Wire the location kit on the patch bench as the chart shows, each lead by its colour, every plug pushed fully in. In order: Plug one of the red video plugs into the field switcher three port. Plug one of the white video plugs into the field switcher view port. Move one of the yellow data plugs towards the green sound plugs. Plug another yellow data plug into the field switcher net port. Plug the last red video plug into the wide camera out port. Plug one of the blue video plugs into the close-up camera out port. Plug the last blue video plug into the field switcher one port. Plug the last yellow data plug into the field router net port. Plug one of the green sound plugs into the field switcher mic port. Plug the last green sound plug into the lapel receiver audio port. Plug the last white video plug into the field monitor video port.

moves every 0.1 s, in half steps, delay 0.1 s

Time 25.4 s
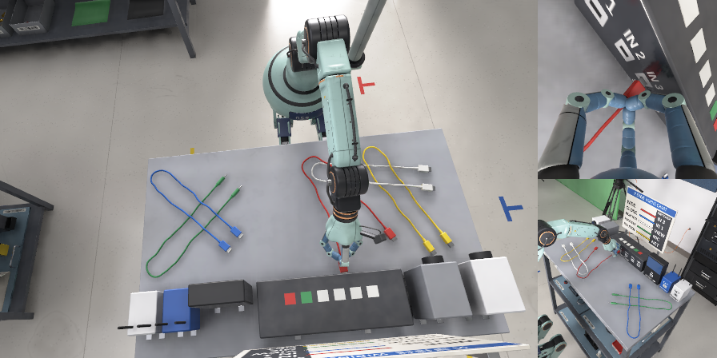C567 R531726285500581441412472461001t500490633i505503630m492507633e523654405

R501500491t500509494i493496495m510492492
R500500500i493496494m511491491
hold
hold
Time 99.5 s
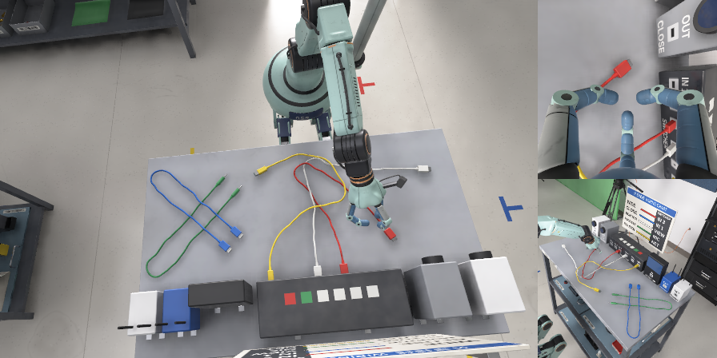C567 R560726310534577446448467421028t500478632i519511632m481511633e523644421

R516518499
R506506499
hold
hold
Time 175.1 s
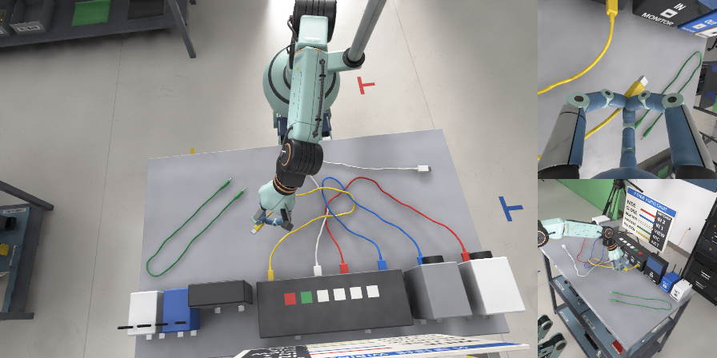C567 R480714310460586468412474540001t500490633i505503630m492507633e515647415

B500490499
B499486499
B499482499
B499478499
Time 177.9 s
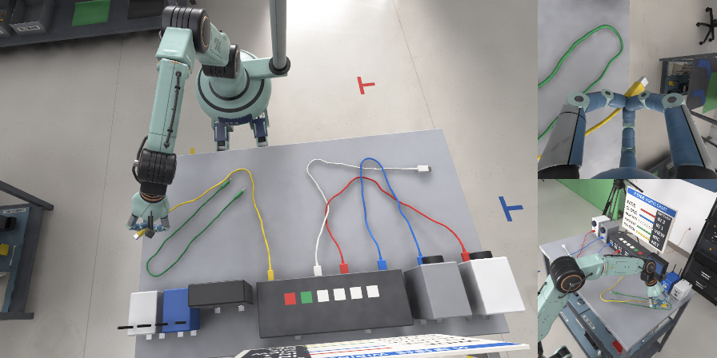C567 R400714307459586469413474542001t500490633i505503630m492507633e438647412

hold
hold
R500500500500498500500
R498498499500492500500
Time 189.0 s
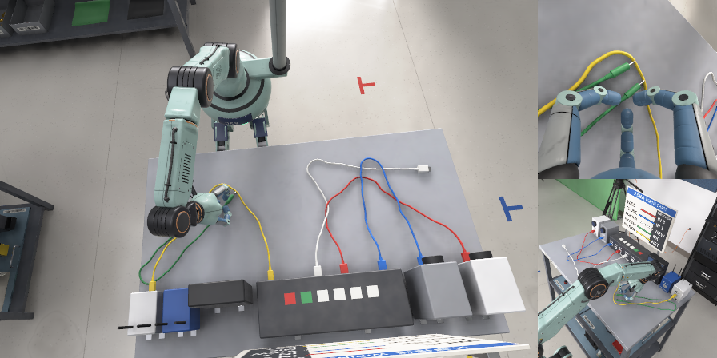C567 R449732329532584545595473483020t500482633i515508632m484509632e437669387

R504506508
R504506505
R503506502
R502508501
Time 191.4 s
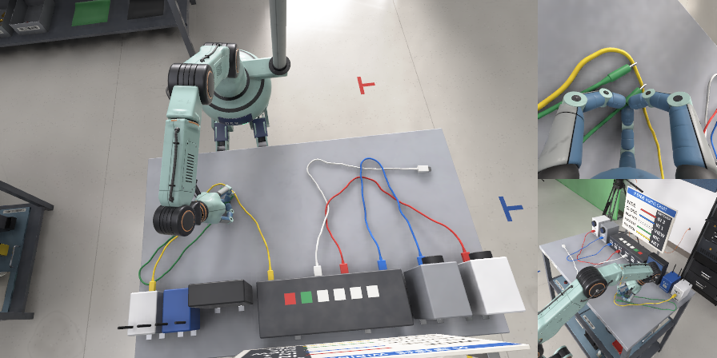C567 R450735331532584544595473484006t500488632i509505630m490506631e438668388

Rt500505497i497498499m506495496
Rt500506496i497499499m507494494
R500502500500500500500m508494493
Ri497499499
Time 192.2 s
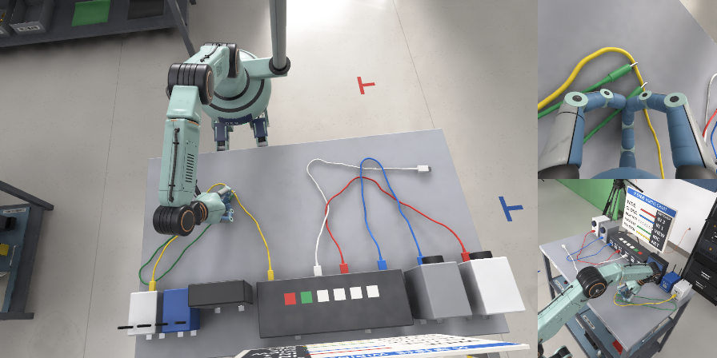C567 R450735330532584544595473484002t500489632i505503628m491506632e437668388

R500500503t500507496i496498498m509494493
R502490504500506500500t500508495i495497497m510493492
R505478506500516500500t500507496i496498499m508494494
R510472514500530500500t500506497i498498500m507494495
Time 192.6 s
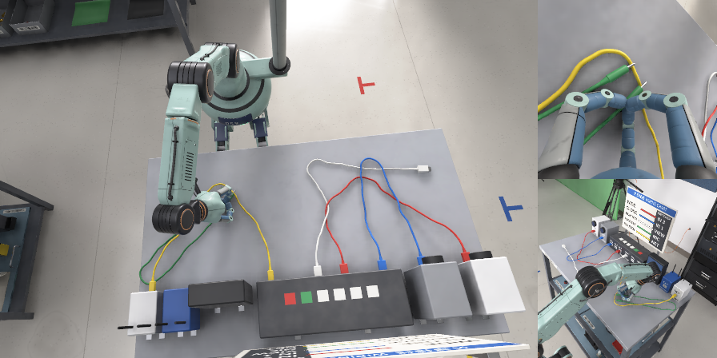C567 R451733331534584542594473478001t500490632i505503628m491507632e437666390

R516472519500546500500
R521476522500556500500t500507496i497498499m508494494
R524480522500560500500i496498498
R526482519500560500500t500508495i495497497m510493492
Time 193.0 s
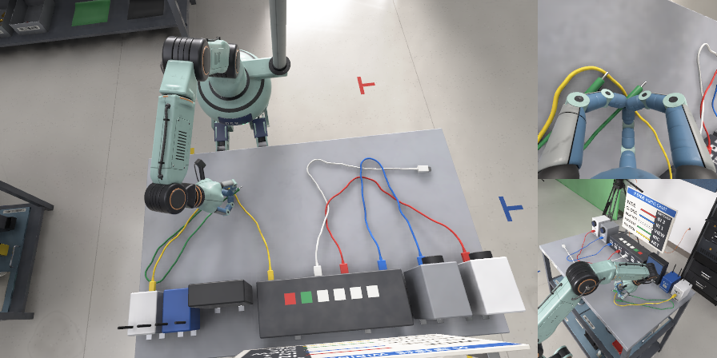C567 R456728335548584526578473444001t500491633i505503629m492507633e437654402

R528484513502560501500t500509494i494496496m511492491
R529488511502560501500
R531490508499560502500i493496495m512491490
R531492505499558502500
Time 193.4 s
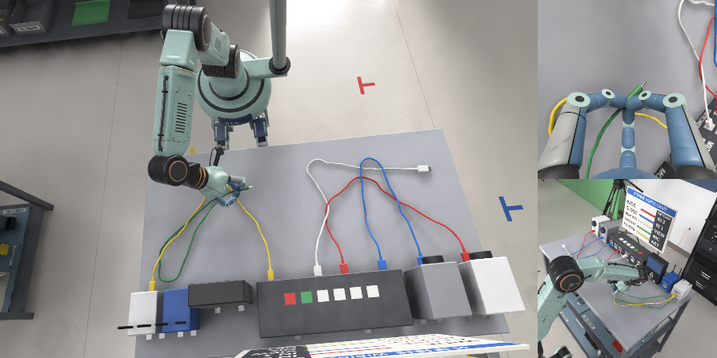C567 R462726337554584503546473415001t500491633i505503629m492507633e439644416

R533496502500558500500
R532498496500560500500
R531496495499560502500
R529496491499560502500
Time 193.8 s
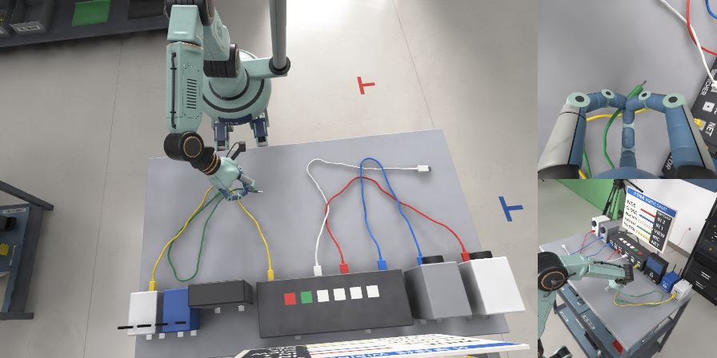C567 R469725336550584479504473404001t500491633i505503629m492507634e442639429

R529496487499560502500
R530496479500558500500
R530490472500552500500
R536474450502542504500
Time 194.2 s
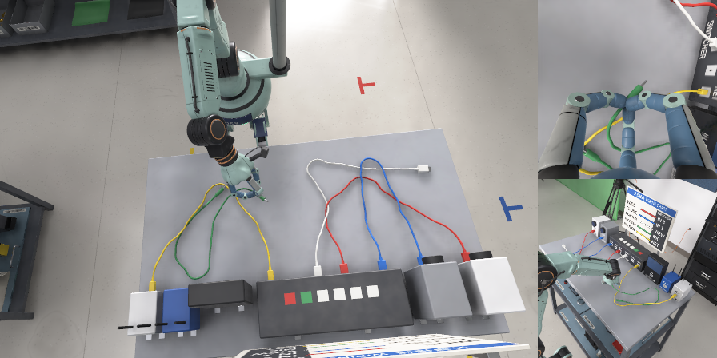C567 R475724331536584460464473411001t500491633i505503629m492507634e443637435

R545456427504534505500
R550456413505534503500
R550466410503538502500
R553490412497542500500
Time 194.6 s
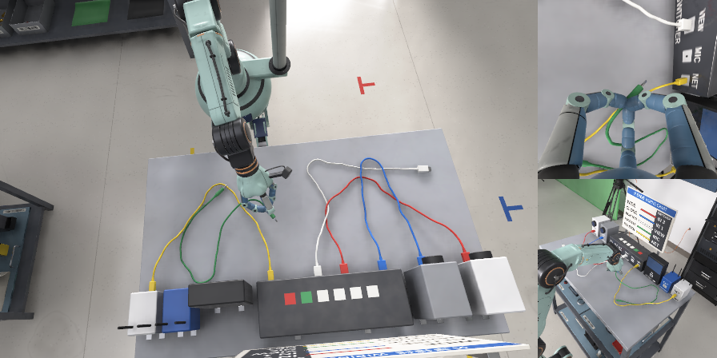C567 R485715313522587455442475422001t500491633i505503629m492507634e447642422

R555518416494544498500
R552542424490542497500
R544556431487536498500
R529546442488526496500
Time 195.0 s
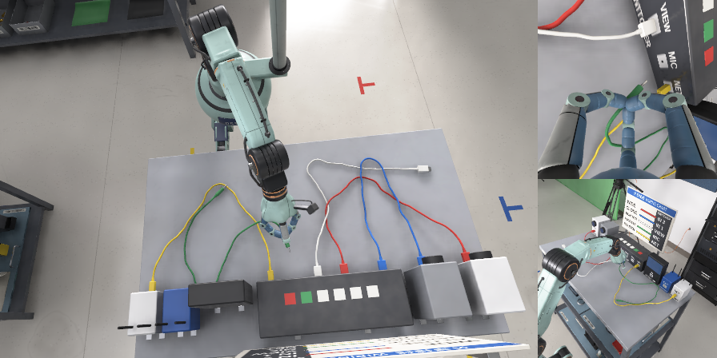C567 R496722296509584446422472444001t500491633i505503629m492507634e457651408

R516532450491518499500
R506518465
R503508475
R500502486498500499500
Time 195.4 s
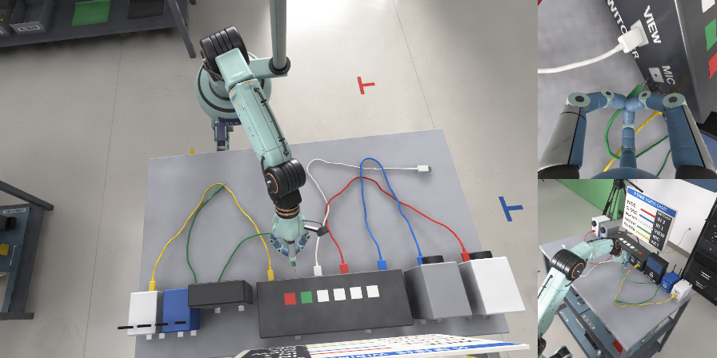C567 R498726287505582442417471452001t500491633i505503629m492507634e461657401

R501502491
hold
R500500497
hold
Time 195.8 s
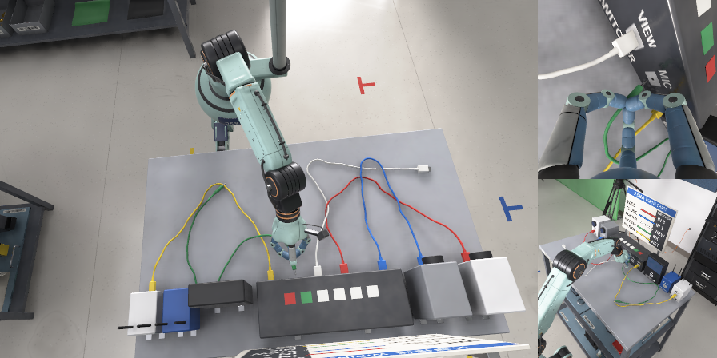C567 R499726286505581442417471452001t500491633i505503629m492507634e461658400

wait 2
R498500499500502500500
R499496494500504500500
R501496491500506500500
R501496491500506500500
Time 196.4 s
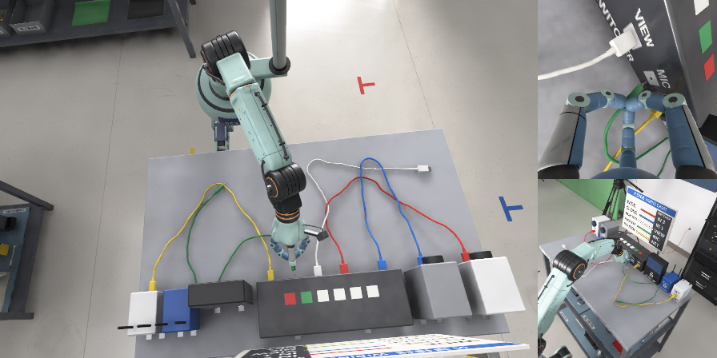C567 R498726285504581442416471454001t500491633i505503629m492507634e461659399

R500498490500504500500
R499500492
R496504492
R495508494
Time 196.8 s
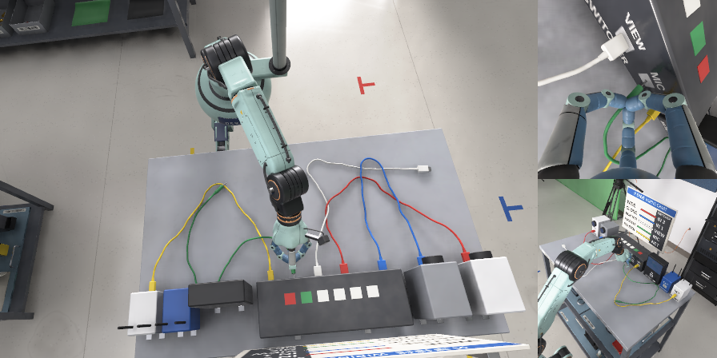C567 R498726283503581442415471456001t500491633i505503629m492507634e462661398

R496506495
R499502494
R500500493
R498502499
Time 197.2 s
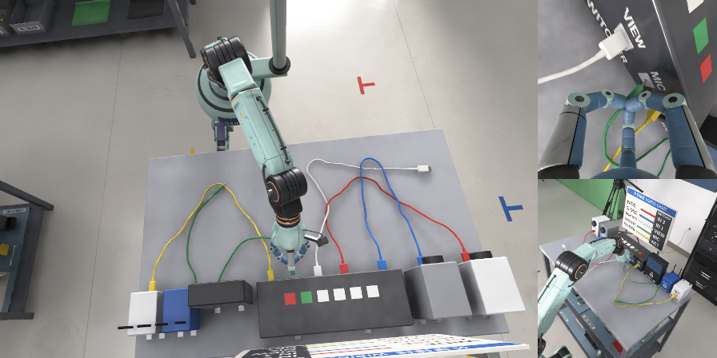C567 R498726283503581442415471455001t500491633i504503629m492507634e462661397

hold
hold
hold
hold
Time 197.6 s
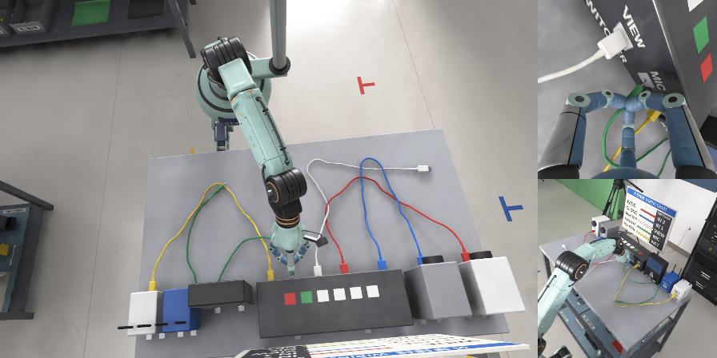C567 R498727282503581442415471455001t500491633i505503629m492507634e462661397

hold
R499502502t500508495i495496497m510492492
R499502504
R498500506
R499500504t500507495i496497497m509493492
R500500500
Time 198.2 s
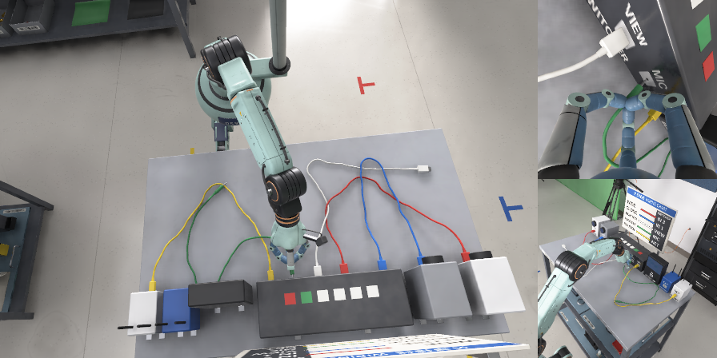C567 R497727283503581442415471456001t500491634i505503630m492507634e461660398

R501500496
R500500493
hold
R500500493t500508495i495497497
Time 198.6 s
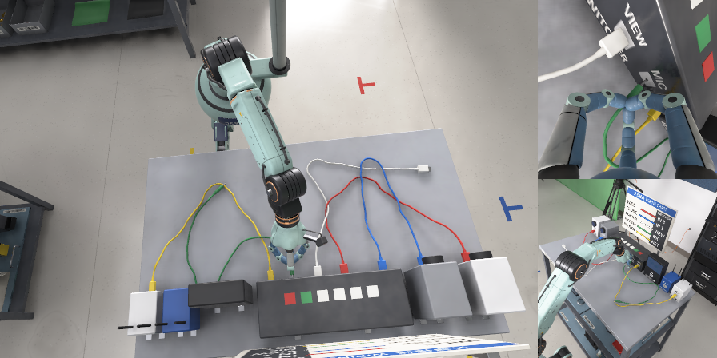C567 R497727283503581442415471455001t500491633i505503630m492507634e462661398

R501502491t500509494i494496496m511492491
R500500500i493496495m512491490
Rt500510493
hold
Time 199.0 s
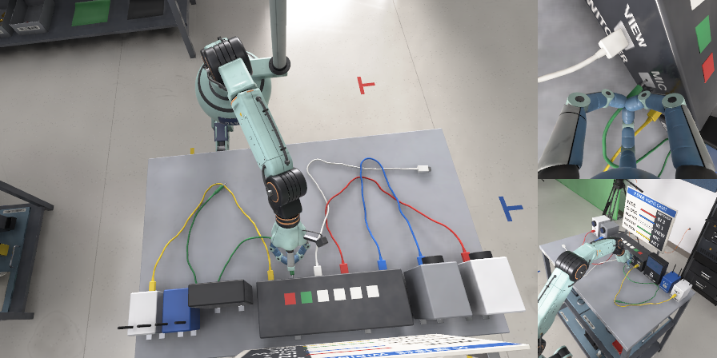C567 R497727283503581442415471455001t500491634i504503630m492507634e462661398

hold
hold
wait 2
R500502503
R500500507
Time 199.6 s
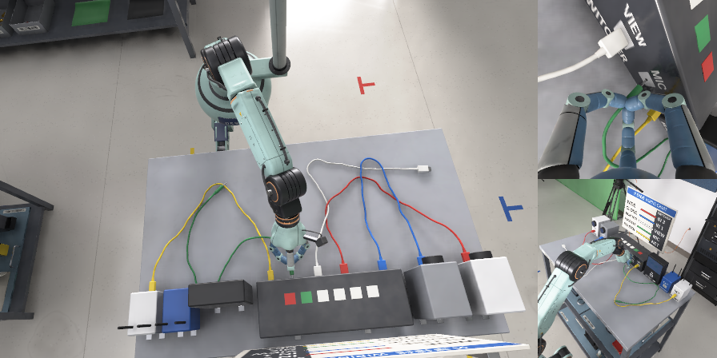C567 R497727283503581442415471456001t500491634i504503630m492507634e462661398

R503496507
R505492503
R504494498
R502498494
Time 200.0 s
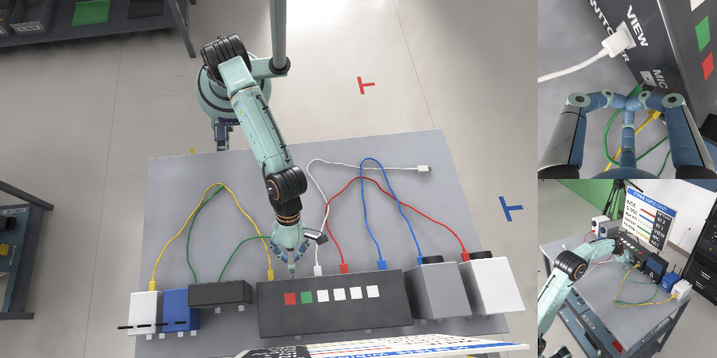C567 R498726284503581442415471456001t500491634i504503630m492507634e462660398

R500500493
R500500493
hold
R501502496
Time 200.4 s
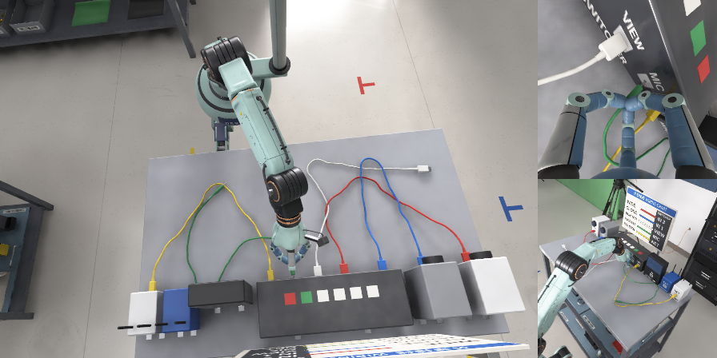C567 R498726282503581442415471455001t500491634i504503630m492507634e462661397

R502500494
R500500493
R500500493
R500500493
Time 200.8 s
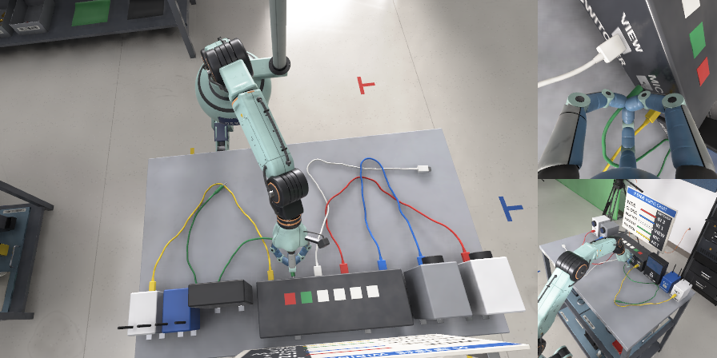C567 R498726282503581442415471455001t500491634i504503630m492506634e462662396

R500500493
R500500493
R500500490
R500500500
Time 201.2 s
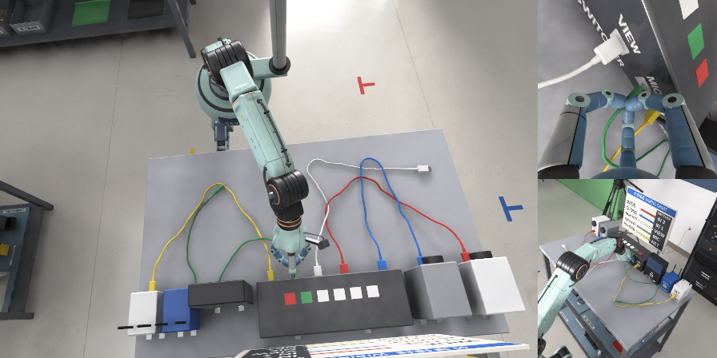C567 R498726281503581442415471455001t500491634i504503630m491506634e463663396

hold
hold
hold
hold
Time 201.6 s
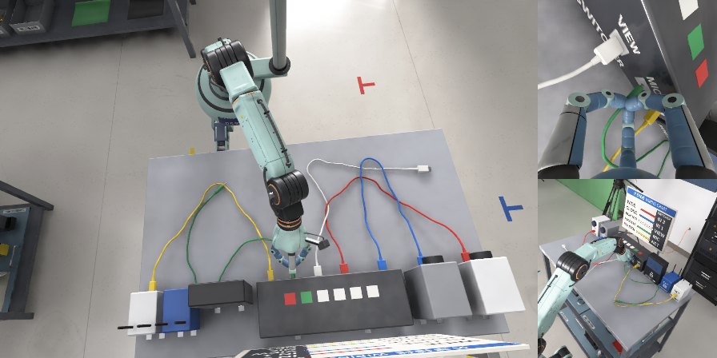C567 R498726281503581442415471456001t500491634i504503630m492506634e463662396

hold
R500500497497500500500t500509494i494496496m511492491
R500502493496500499500t500508495i495497497m510493492
R501502491496500499500t500509494i495497496m511492491
R501502488494500501500t500510493i494496495m512492490
R500500486493500500500i493495494m513491489
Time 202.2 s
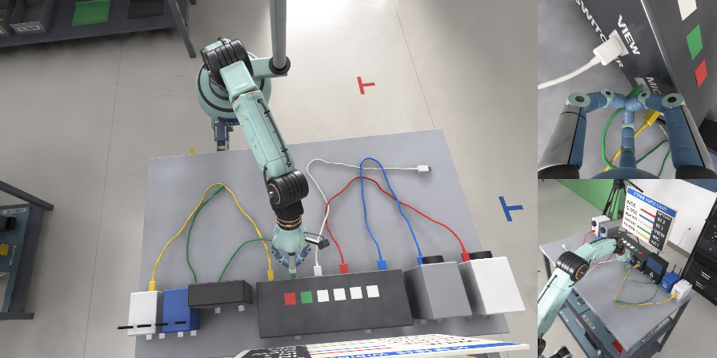C567 R499726280503580440415470456001t500490634i504503630m491506634e463662396

R500500483t500511492i492495494m514491488
R500502483496500499500
R500502483
R501502481
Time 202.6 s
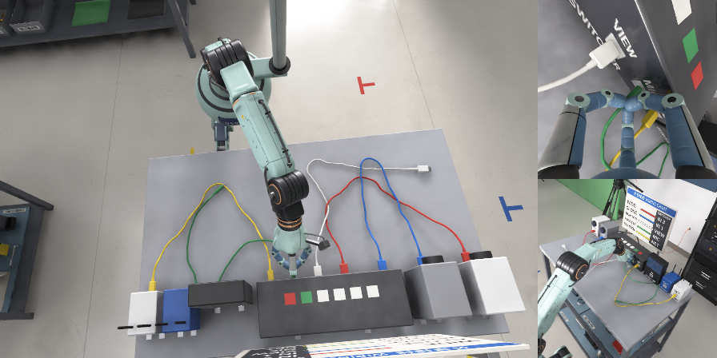C567 R499726279503578437415469457001t500490634i504502630m491506634e463663396

R501502478
R500502476
R499504474
R499504474
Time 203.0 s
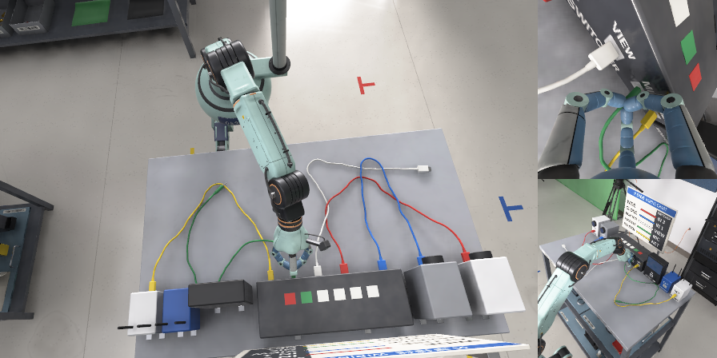C567 R499726279503578438415469457001t500489633i503502629m490505634e463663395

hold
R500504483
R500504490
R499504492
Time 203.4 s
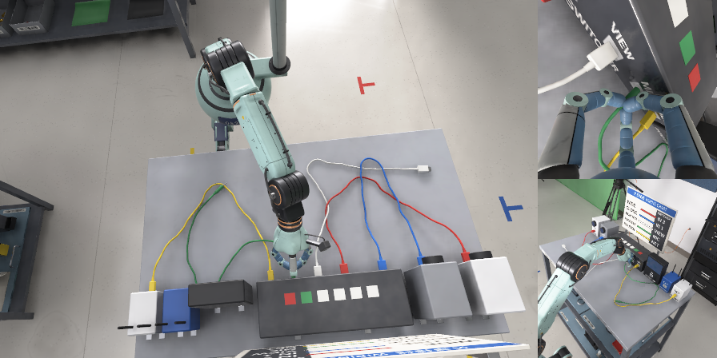C567 R499726278503578437415469457001t500488634i502501629m489504633e463663396

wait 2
R497504493t500511493i495497496m514493490
R498504499t500506495i501501499m508497494
R499502502t500496498i510506502m498502498
R498500503t500496499i510506503m497502499
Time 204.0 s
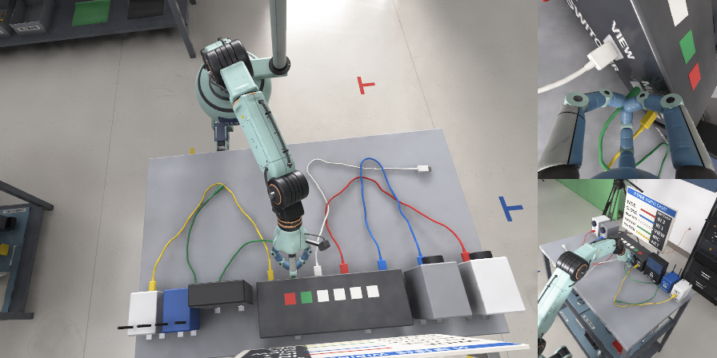C567 R499726279503578437415468457002t500489633i504502629m490505633e463662396

R498494506t500492500i512507504m493504500
R499488512
R496482519502490501500
R490478525503478500500
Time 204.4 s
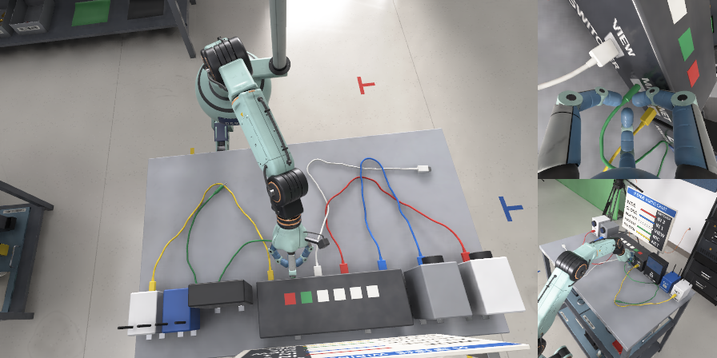C567 R498724281503578437416468457020t500481632i516509633m484509632e461659399

R479474529503468500500
R470474532504462501500t500499500m499501500
R463476535504460501500
R460478535504458501500t500499500i501500500m499501500
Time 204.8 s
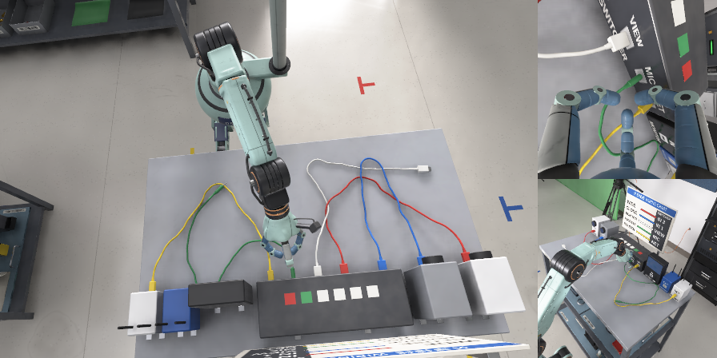C567 R494719287518579441429469437023t500480632i517510633m483510633e454652406

R454480536504456501500
R450484538504454501500t500499500i501501500m499500500
R445486539506450502500m499500500
R438486542506444502500t500499500i501501500
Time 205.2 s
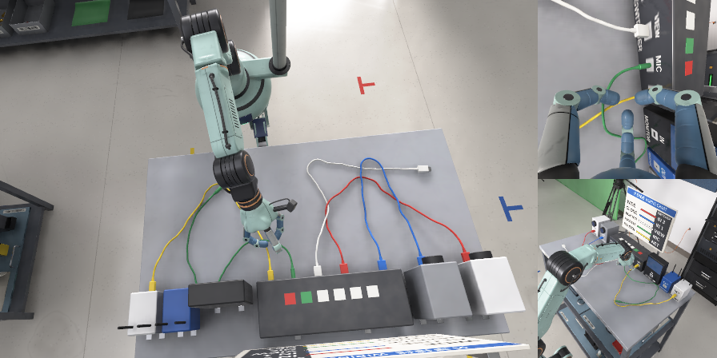C567 R484715296535580452454470417025t500479632i518510633m482510633e447648410

R434490544503442502500m499501500
R434494544503442502500t500498500i501501500m499501500
R434500544505442503500
R433504543504442505500i501500500m499501500
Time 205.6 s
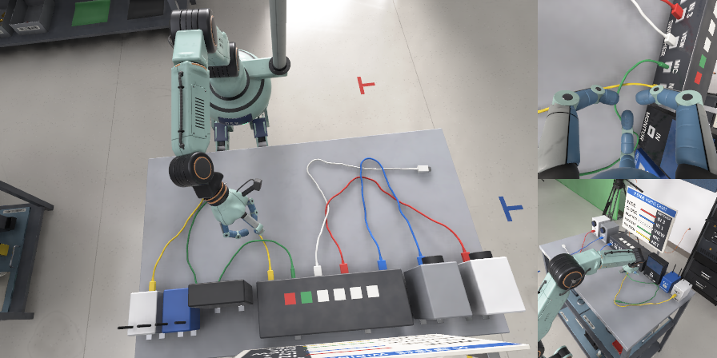C567 R470713306549582471494471405027t500478632i519511633m481511633e441649409

R433510543504442505500
R433512543504442505500
R435518542503442507500
R438522542503442507500
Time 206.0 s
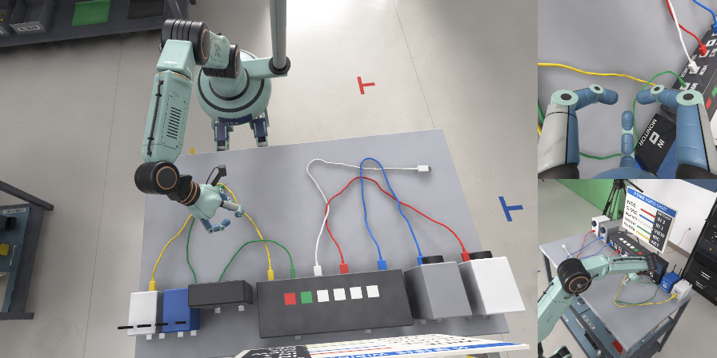C567 R456715316553584495535472411029t500477632i519511633m480512633e436653404

R439526540503440507500
R442532540501440506500
R448536539501442506500
R456536537501444506500
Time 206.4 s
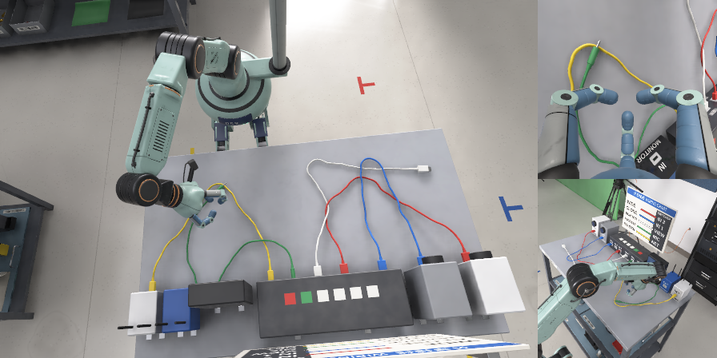C567 R443720325548586516571473434029t500477632i519511633m480512633e432657399

R467536533501450506500
R477534525499458504500
R490530517499468504500
R498524513499476504500
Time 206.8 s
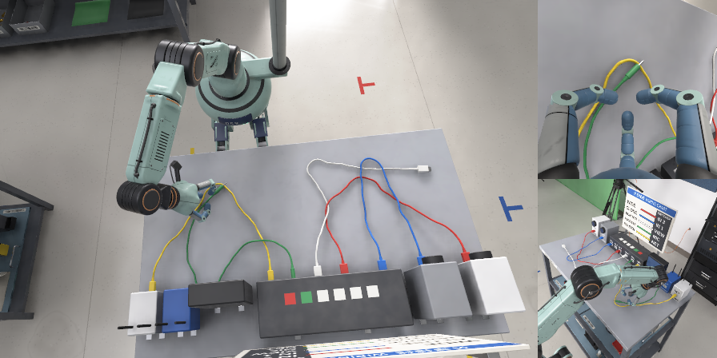C567 R437728332537588530589475463029t500477632i519511633m480512633e432659396

R500512507500486503500
hold
hold
hold
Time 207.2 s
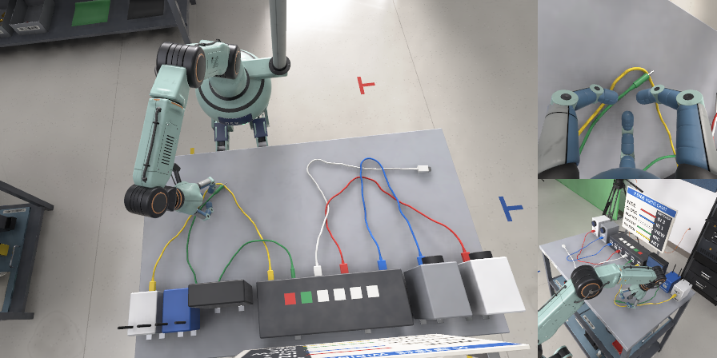C567 R436730333533588533593477470029t500477632i519511633m480512633e433660396

Rt500504501i497498500m504497500
R503502502t500503499i496498498m503498498
R507504507t500504500i497498500m503498500
R507504510499502502500t500502499i496498498m503498498
R506502509t500501501i500500501m501499501
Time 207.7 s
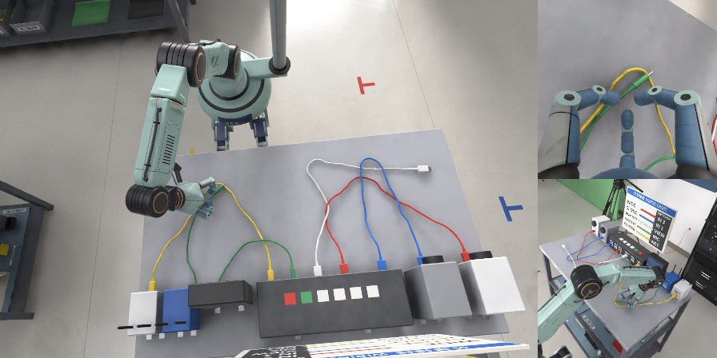C567 R437731334533588533593477470022t500481632i516509632m483510632e434658397

R507502507t500501499i497498498m503498498
R507502507500502500500t500500501i501501501m499500501
R507502510
R507504510
